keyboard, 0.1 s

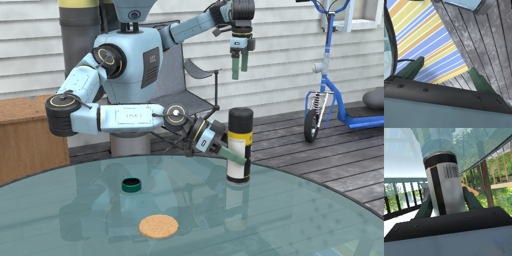R 139 498 1094, 87 43 -22, 25 1 97, 66. L 166 370 1498, 0 100 0, 35 0 94, 110. Camera 1276, 0 36 93, 100 0 0

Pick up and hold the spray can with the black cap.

R> r9 x10
